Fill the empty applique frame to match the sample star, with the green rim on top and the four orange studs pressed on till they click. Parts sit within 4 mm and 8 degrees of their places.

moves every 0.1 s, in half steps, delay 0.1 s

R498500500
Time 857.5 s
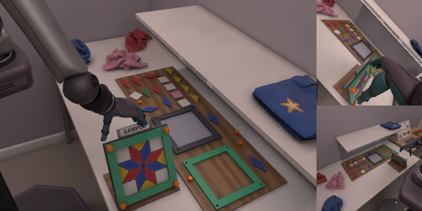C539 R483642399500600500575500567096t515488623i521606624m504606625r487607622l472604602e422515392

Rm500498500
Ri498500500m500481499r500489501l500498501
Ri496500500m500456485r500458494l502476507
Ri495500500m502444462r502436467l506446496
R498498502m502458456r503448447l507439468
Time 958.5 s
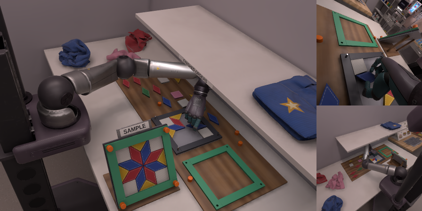C539 R556705470501600498466499406018t517524607i517568608m506545564r490542557l478541552e475661510

R503506493
R501504496t500502499i501496498
R502502498500498500500t500501500i500499500
R500500498t500499500i500501500
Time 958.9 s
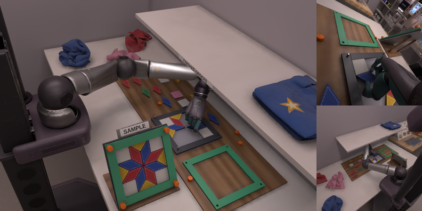C539 R557706469501600498468499405018t517524607i517568608m506545564r490542557l478541552e475661510

Rt499496500i499503500
Ri500504500
Rt500498500m500499504r500499503l500498502
Rm500500506r500497503l501498503
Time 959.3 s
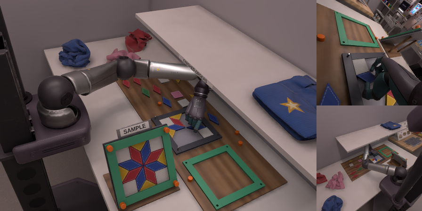C539 R557706469501600498468499405023t516520607i517572608m506545564r490542557l478541552e475661510

R500492498t500501499m500500506r500499506l500498506
R500484498i499500499m500500506
R496466501500498500500l500500503e500492502
R493454505500492500500t500499500i499501499r500500502l501500502
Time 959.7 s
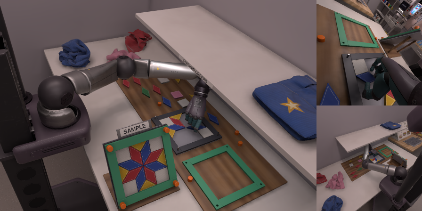C539 R557704469501600498468499405022t516521606i517572608m506544573r490540564l478539558e475660510

R485454519500482500500m500500501r500500502
R477464532500472500500i500501500r500500502
R469480546500462500500
R466490550500456500500e423516539
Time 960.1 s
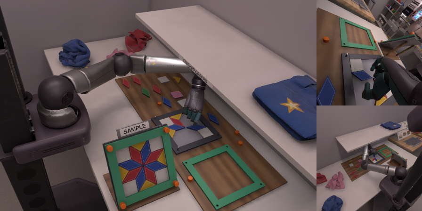C539 R554697474501600498482499402024t516520606i517573607m506544574r490540566l479539559e468659515

R462496555500452500500
R462498555500450500500
R462500555500450500500
R462500555502450500500e417514526
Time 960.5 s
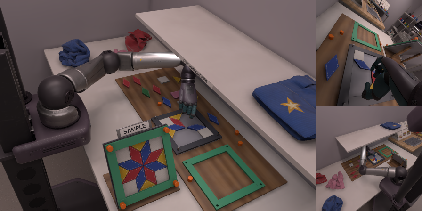C539 R547697484501600499511499401024t516520606i517573607m506544574r490540566l479539559e454661521

R462500555502452500500
R460498555500452500500
R460498555500452500500
R462498555500450500500e421510511
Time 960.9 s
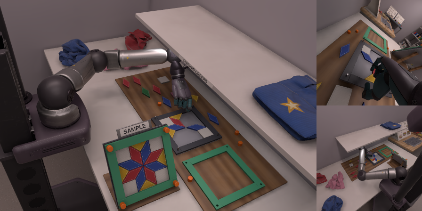C539 R541697494501600500539499408024t516520606i517573607m506544574r490540566l479539559e440663525

R462500555500450502500e426508508
R462500553500452502500e432506505
R462498555500452500500e430502503
R462498555500452500500e431500501
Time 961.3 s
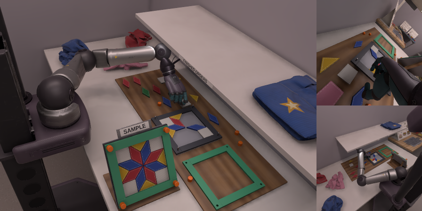C539 R534697504501600500564500423024t516520606i517573607m506544574r490540566l479539559e427664526

R462498555500452500500e433500499
R462498555500452500500e439496498
R462498555500450500500e439496496
R460498555500450500500e442492495
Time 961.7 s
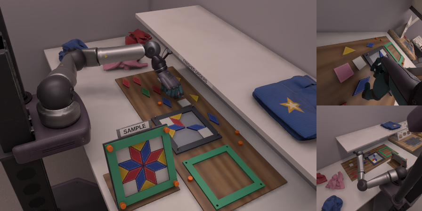C539 R529697512501600500581499442024t516520606i517573607m506544574r490540566l479539559e419664526

R460498555500450502500e446492495
R460500555500452502500e452492494
R462500555500452502500e454492493
R462500555502452500500e458488493
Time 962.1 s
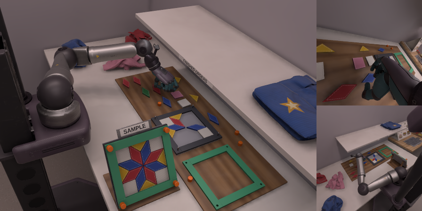C539 R522697524500600500596500472024t516520606i517573607m506544574r490540566l479539559e408662525

R462502555502452500500e460490492
R464508553502452500500e464494492
R469520544500460500500
R475528534500468500500
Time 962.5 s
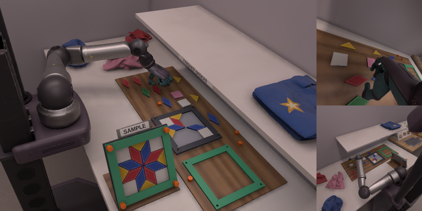C539 R516699533500600500600500499024t516520606i517573607m506544574r490540566l479539559e401661523

R483526521500480500500
R491520510
hold
R498504500
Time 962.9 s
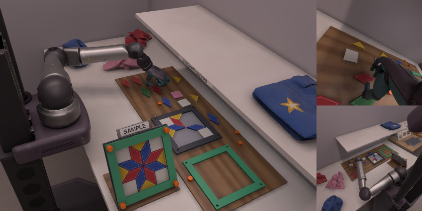C539 R514703536500600500600500508024t516520606i517573607m506544574r490540566l479539559e399662523

hold
hold
hold
R499502496
R499506496500498500500
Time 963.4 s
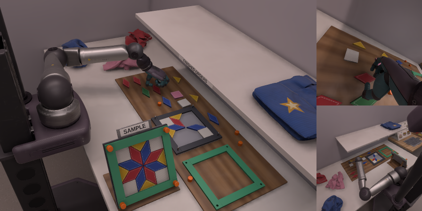C539 R513703536500600500600500508024t516520606i517573607m506544574r490540566l479539559e399662523

R499516496
R500522498
R500522498e499518496
R500516498
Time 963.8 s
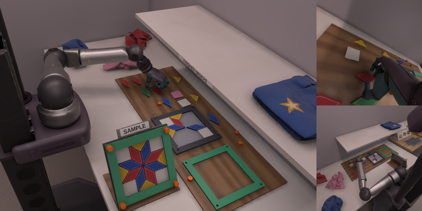C539 R514706536500600500600500509024t516520606i517573607m506544574r490540566l479539559e399664522

hold
hold
R500500498
Rt501505500i501495500
hold
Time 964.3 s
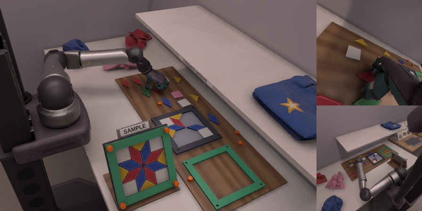C539 R514708536500600500600500509024t516520606i517573607m506544574r490540566l479539559e399665522

Ri500495500
Rt500503500i500495500
Rt500499500i500499500
Rt500502499i501497499m500500498r500500498l500501498
R498496498m500500497r500500497l500500497
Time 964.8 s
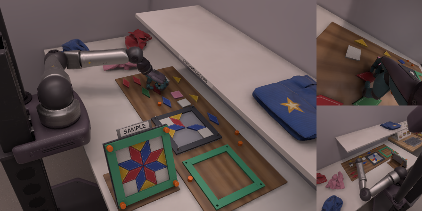C539 R514708536500600500600500509018t517523607i517568608m506544574r490540566l479539559e399665522

R498490498t500504499i501496499m500500497
R501474496i500495499m500500497r500500497l501500497
R504454489m500500497r500500497
R514444471502496500500m500500497l501501498e514472510
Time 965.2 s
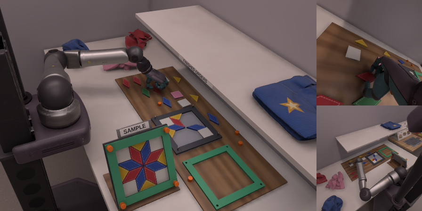C539 R514706536500600500600500509017t517524607i517568608m506544570r490540562l479539556e399663523

R526448447502492500500t500504498i501495498m500500497r500500497l500501498e531472513
R542464420502488500500e547476517
R552480398502486500500m500500497r500501498l500501498e564480518
R560490385502484500500e584482519
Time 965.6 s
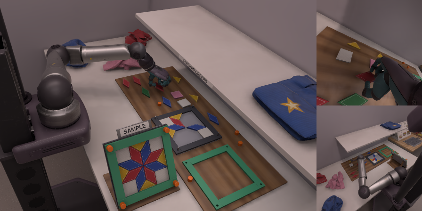C539 R517698529500600500599500512017t517524607i517568608m506544567r490540559l479540553e403659524

R563496378502482500500e600488516
R563498378502482500500m500501499r499501499e611488512
R563498376500482500500e624490504
R563498376500482500500e633488496
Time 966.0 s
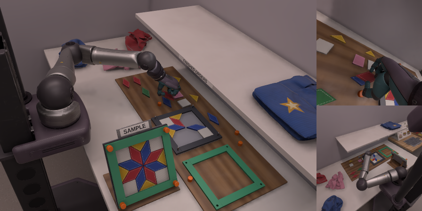C539 R528697509499600501597500522017t517524607i517568608m506544565r490541558l479541552e420657527

R563498376502482500500e643490485
R563500378502482500500e646490474
R563498378502482500500e646490464
R563502378502482500500e646490452
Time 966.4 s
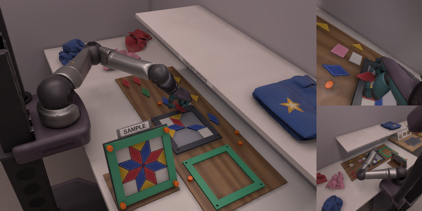C539 R539697489499600502595500532018t517524607i517568608m506545564r490542558l479541552e443655526

R561508379502482500500e642494440
R555516392502484500500e623502437
R544526412500488500500e594510444
R530528438500492500500e566514455
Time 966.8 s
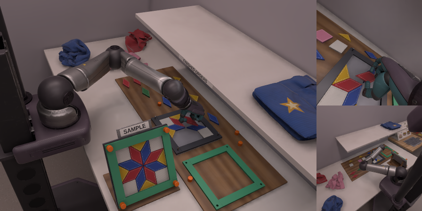C539 R551699467498600503590500543018t517524607i517568608m506545564r490542558l479541552e472654514

R517524465
R507514483
hold
hold
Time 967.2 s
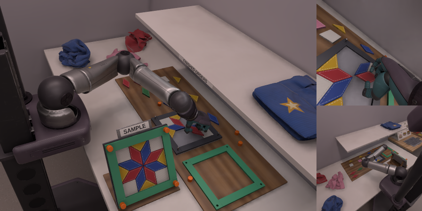C539 R554703461498600503589500546018t517524607i517568608m506545564r490542558l479541552e476655511

hold
R498500500502498500500
R496500501
R496502499504496499500
R496502499
